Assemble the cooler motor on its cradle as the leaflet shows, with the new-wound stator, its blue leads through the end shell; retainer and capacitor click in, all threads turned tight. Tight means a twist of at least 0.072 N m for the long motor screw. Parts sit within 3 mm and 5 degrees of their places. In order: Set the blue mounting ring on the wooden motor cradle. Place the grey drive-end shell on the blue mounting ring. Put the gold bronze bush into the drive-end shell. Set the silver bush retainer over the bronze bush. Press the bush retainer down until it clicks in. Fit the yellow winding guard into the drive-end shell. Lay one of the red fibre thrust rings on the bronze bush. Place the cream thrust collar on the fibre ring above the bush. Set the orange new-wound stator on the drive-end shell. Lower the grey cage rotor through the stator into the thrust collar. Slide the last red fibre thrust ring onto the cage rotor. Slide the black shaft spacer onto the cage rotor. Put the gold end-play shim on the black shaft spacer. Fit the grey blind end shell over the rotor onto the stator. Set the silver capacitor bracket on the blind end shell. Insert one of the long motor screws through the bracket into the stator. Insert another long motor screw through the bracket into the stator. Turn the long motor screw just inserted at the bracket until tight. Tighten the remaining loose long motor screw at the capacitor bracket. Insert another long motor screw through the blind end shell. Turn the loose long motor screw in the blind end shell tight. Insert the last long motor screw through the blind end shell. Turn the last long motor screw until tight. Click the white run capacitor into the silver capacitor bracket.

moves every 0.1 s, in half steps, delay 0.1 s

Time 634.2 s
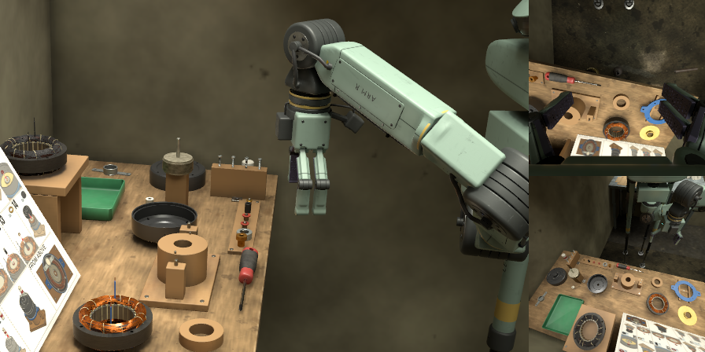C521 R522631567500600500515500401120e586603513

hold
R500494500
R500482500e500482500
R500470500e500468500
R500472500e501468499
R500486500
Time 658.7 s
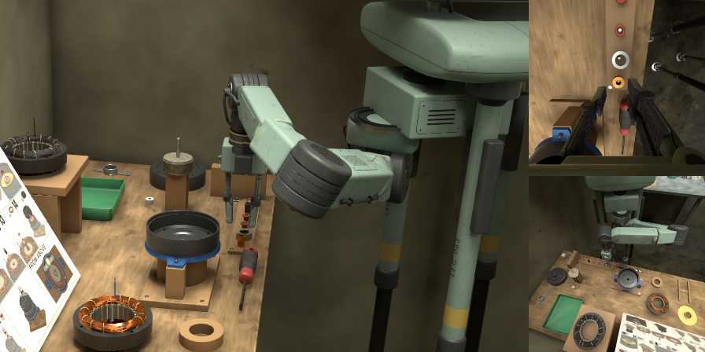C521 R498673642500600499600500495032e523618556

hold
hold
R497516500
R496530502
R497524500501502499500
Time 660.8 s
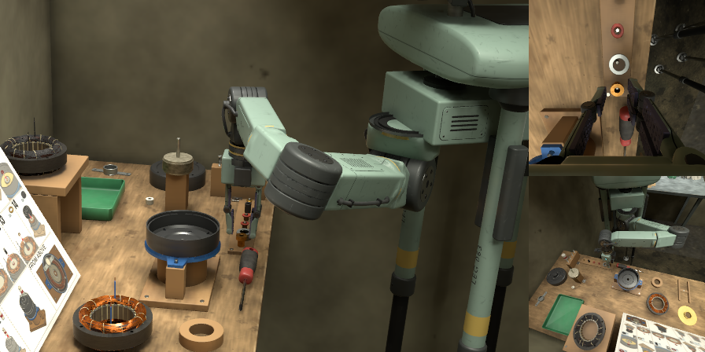C521 R499678642501600500600499494032e521619555

R499500501500500500500
hold
hold
hold
R501510499
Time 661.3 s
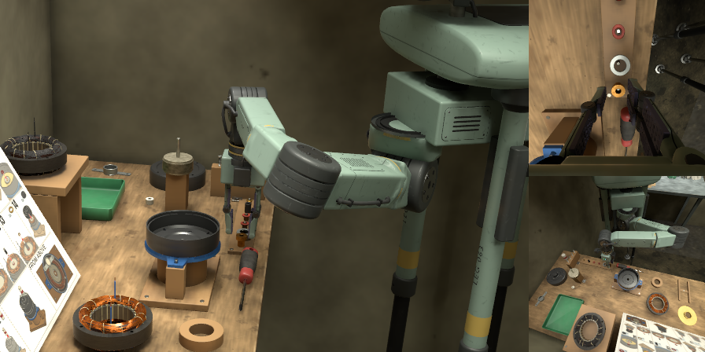C521 R498678643500600500600500493032e520618555

R504520498
hold
R500504500
hold
hold
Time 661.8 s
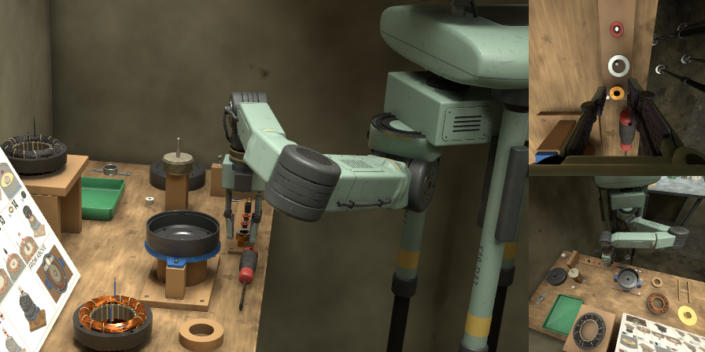C521 R499681642500600500600500494032e520620555

R501500499500500500468
hold
R500500500
hold
hold
hold
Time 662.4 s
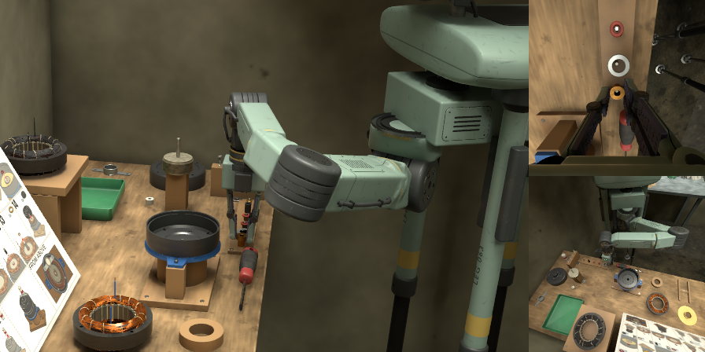C521 R499681642500600500600500494020e521620555

hold
hold
R500484500
R500464500
R497448497
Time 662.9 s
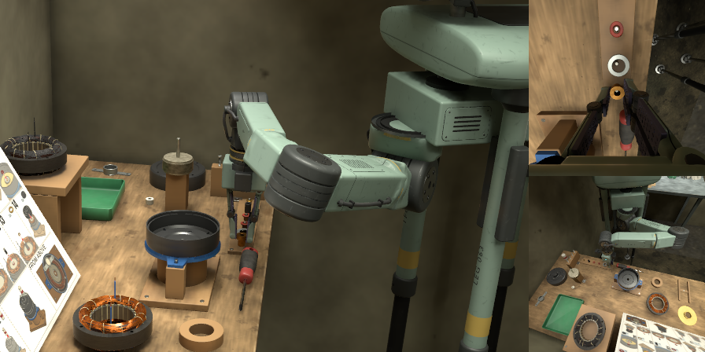C521 R499679642500600500600500494020e521619555

R493438490
R482434475
R470430459
R464430448
R461432442
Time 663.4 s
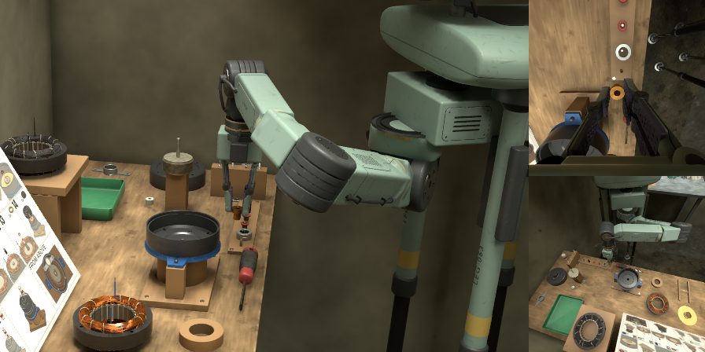C521 R495663637500600501600500494020e526614553

R452444434
R449462429e533488487
R444480422e539482487
R444494422e531494487
R449508429e516514488
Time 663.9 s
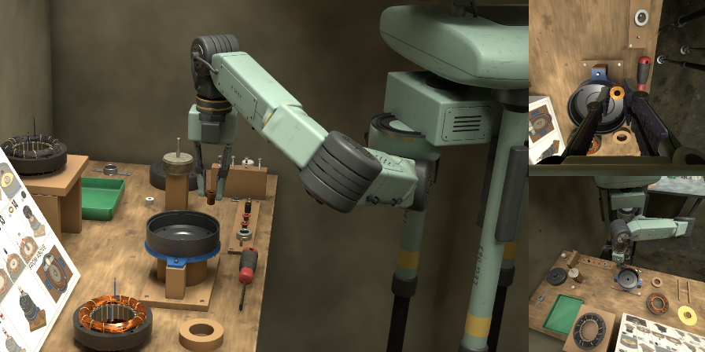C521 R482650619501600501600499494020e535612549

R456520438e509518490
R471532460e512506492
R486536482e517490496
R494526495e513488498
R499510499
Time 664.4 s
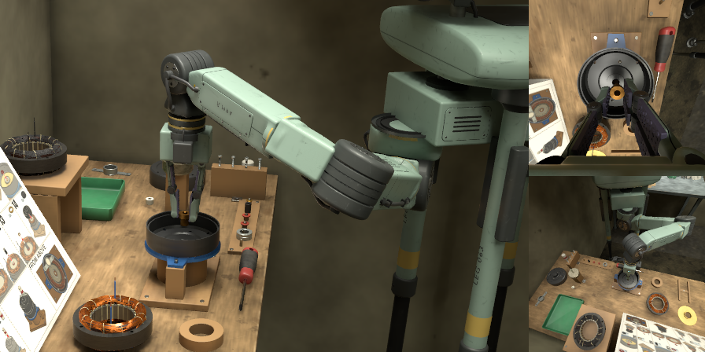C521 R473655606501600500600499494020e539613547

hold
hold
hold
R500508500
R499518499
R499524499
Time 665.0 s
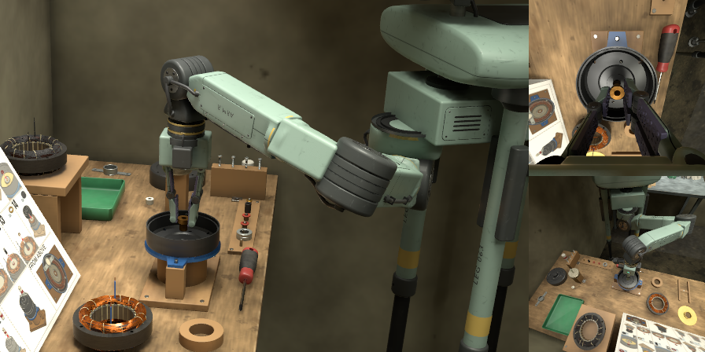C521 R473657606500600500600500494020e539613547

R499524499
R500518500
R500512500
R500506500
hold
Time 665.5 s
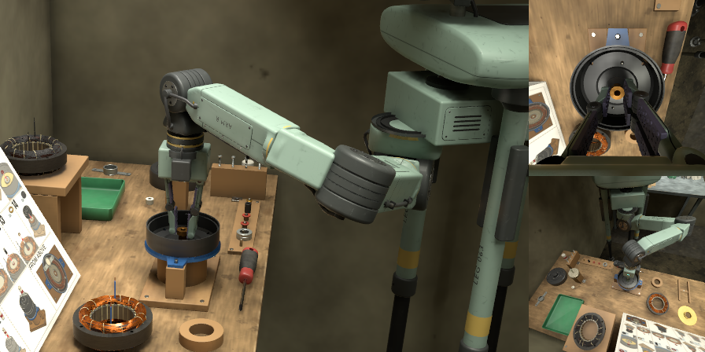C521 R473662605500600500600500494020e539616546

hold
R500508500
R500516500
R500516500
R500512500
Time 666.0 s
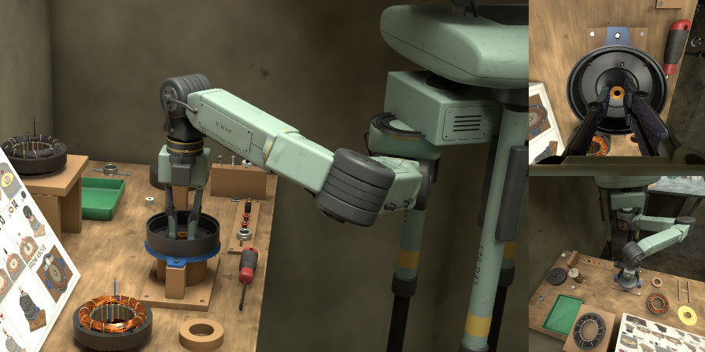C521 R473665605500600500600500494020e539617546

hold
hold
hold
R500502500500500500510
hold
hold
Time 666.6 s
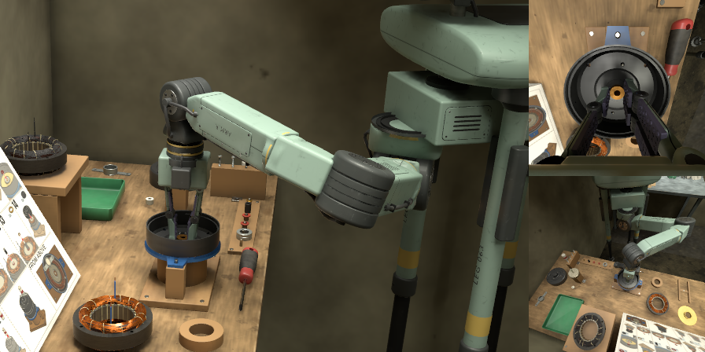C521 R473666605500600500600500494022e539617545

hold
hold
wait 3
R501472501500500500514
R503444506
R515440525
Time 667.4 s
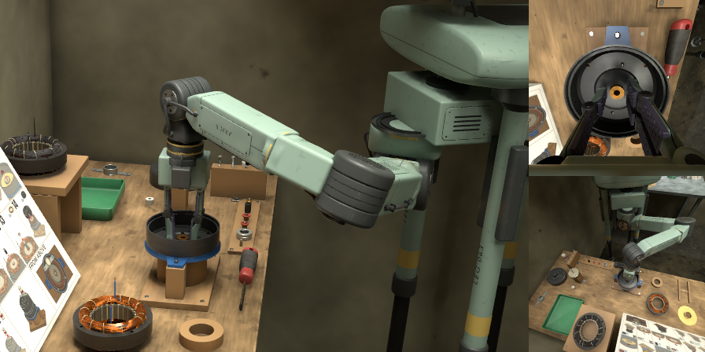C521 R473664605500600500600500494030e539616546

R529454548
R543476572
R552492588
R555508594
R557522595e457496523
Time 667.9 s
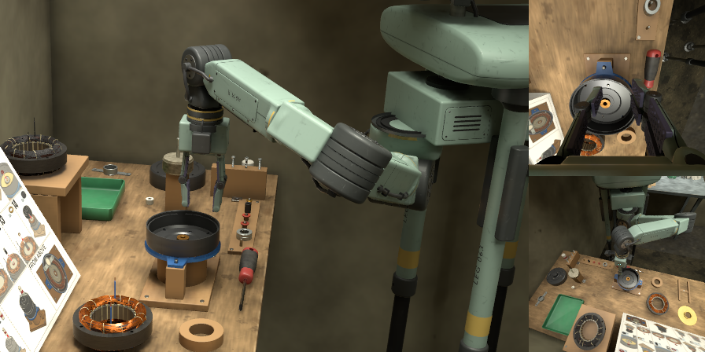C521 R481654620500600500600500494044e536608550

R552542586e444520522
R547560579e443522524
R543570575e443516529
R540570569e433536531
R535560557e440538529
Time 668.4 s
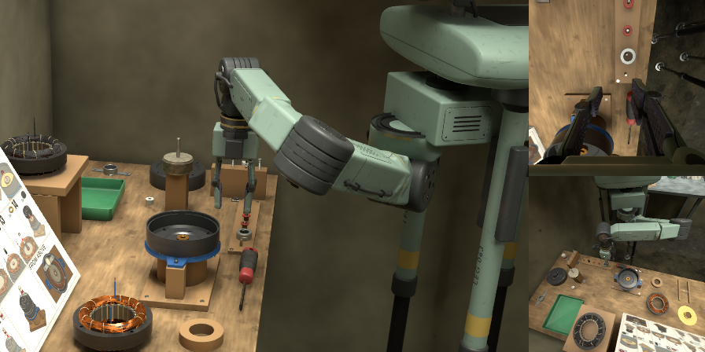C521 R495666643500600499600500494044e522609557

R524544539e461520524
R514522521e482506514
hold
R500500500
hold
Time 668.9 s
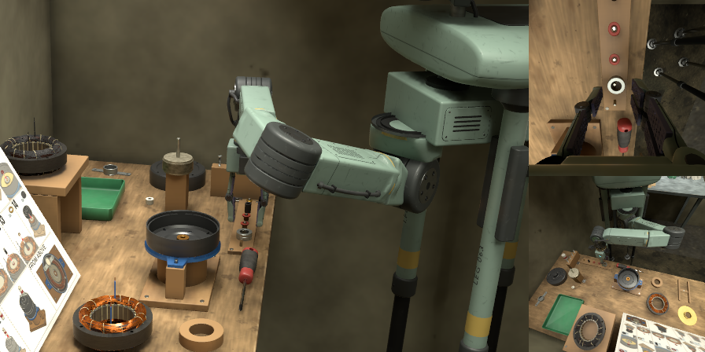C521 R500676652500600500600500494044e513614563

hold
R499518501
R497536500
R499538499
R500530500
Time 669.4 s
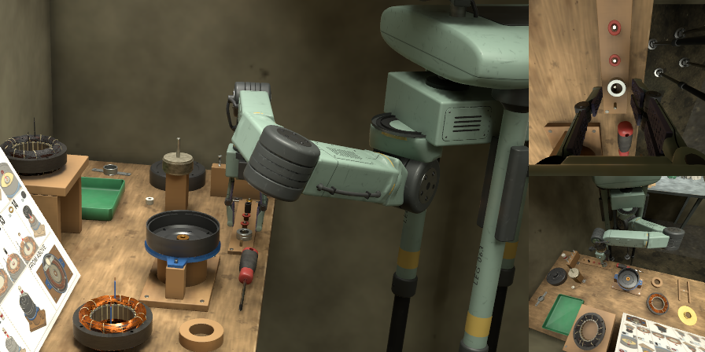C521 R500680652500600500600500494044e512616563

R500516500
hold
hold
R500500500500500500460
R500500500500500500460
R500500500500500500460
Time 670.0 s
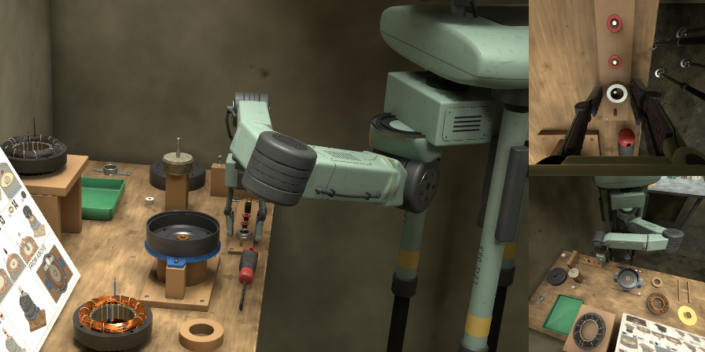C521 R500684652500600500600500494044e512617562

R500500500500500500460
hold
hold
hold
hold
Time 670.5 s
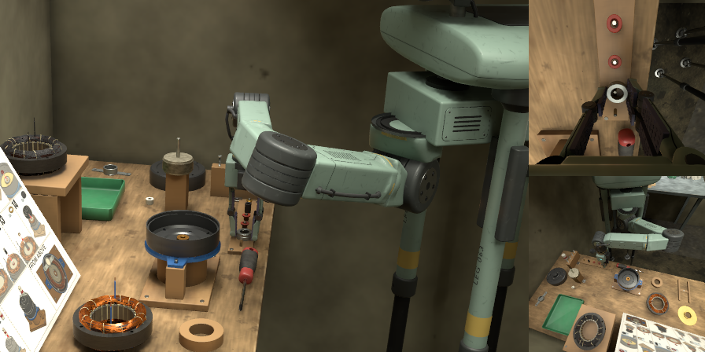C521 R500683652500600500600500494030e512617562

hold
hold
R500480500
R499462499
R495452490
R488450478500500500500
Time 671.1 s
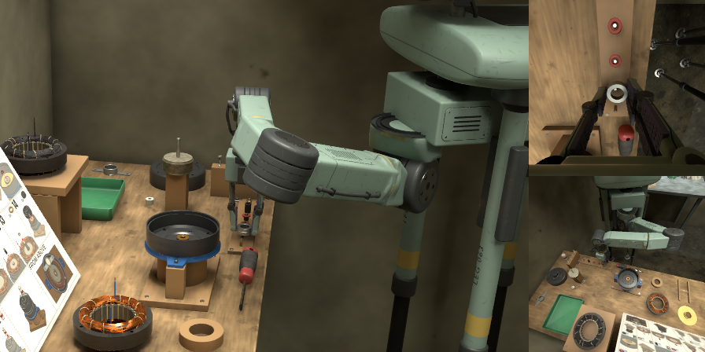C521 R500679652500600500600500494030e513616562

R476442459
R464432442
R460430434
R457432428
R453442421
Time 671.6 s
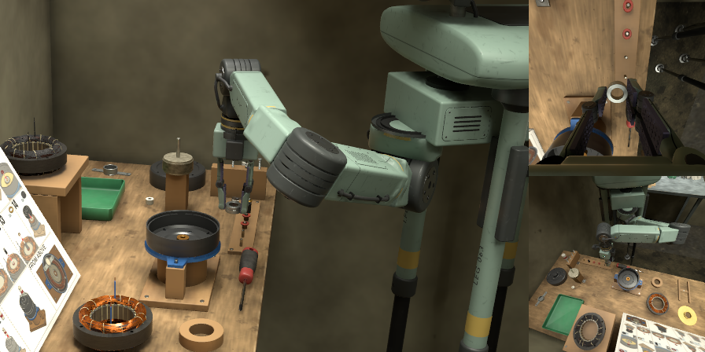C521 R493663640500600501600500494030e523614555

R450456416
R447474410e542498478
R445492409e544490481
R450506413e535500483
R456516424
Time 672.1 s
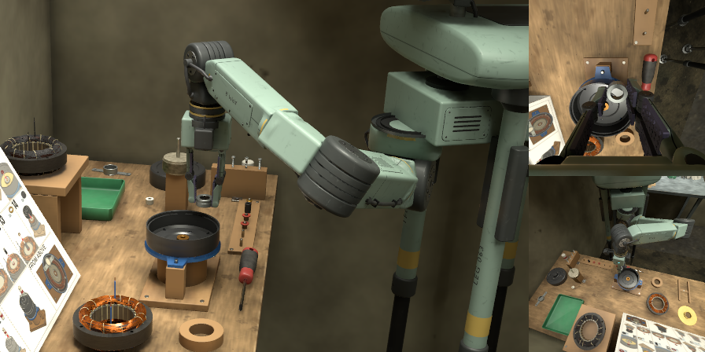C521 R479653617501600501600499494030e534614549

R471530452
R485538475
R494526492
R499510499
hold
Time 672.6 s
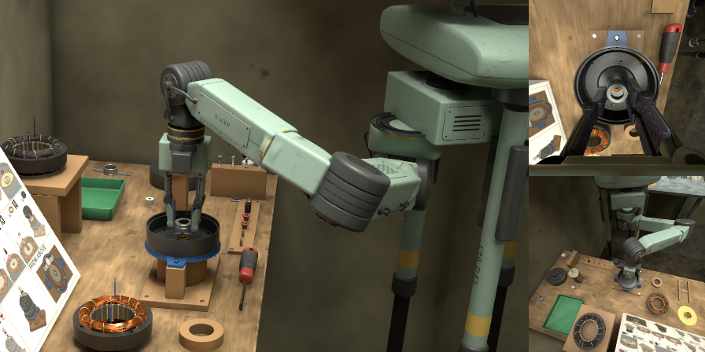C521 R473659605500600500600500494030e537618546

hold
R500512500
R500522500
R500522500
R500516500
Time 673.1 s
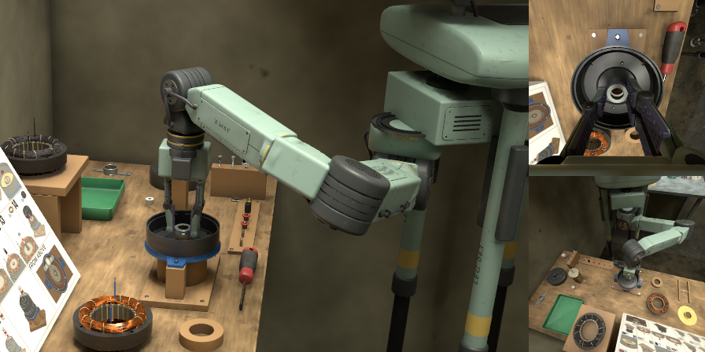C521 R473662605500600500600500494030e537620545

hold
hold
hold
R500504500
R500508500
hold
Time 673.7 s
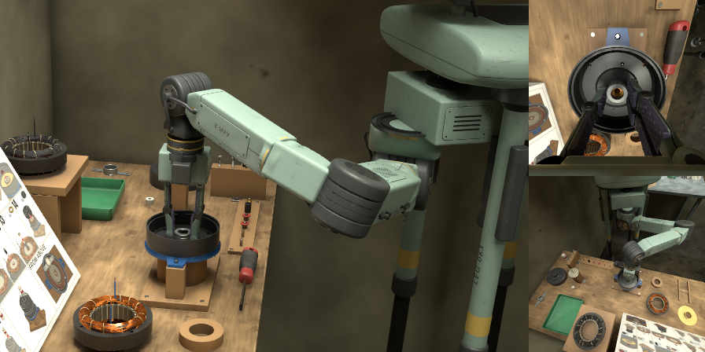C521 R473664605500600500600500494030e537621545

hold
R500502500500500500510
R500502500500500500507
hold
hold
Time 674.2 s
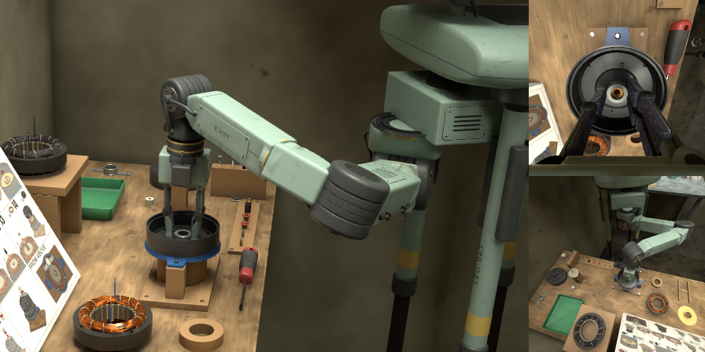C521 R473665605500600500600500494035e537621545

hold
hold
R500486500
R501476501
R501480501
hold
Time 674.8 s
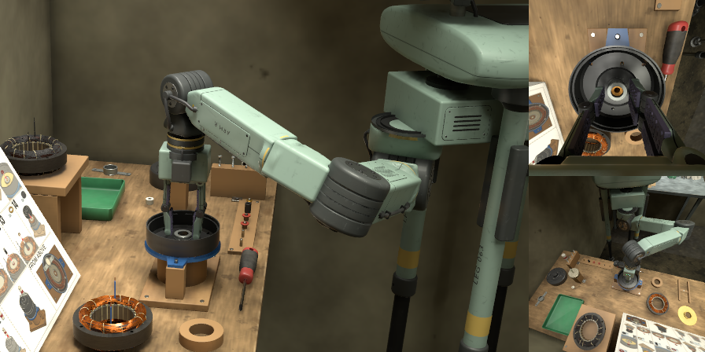C521 R473662606500600500600500494037e537620545

hold
hold
R500500500500500500481
hold
hold
hold
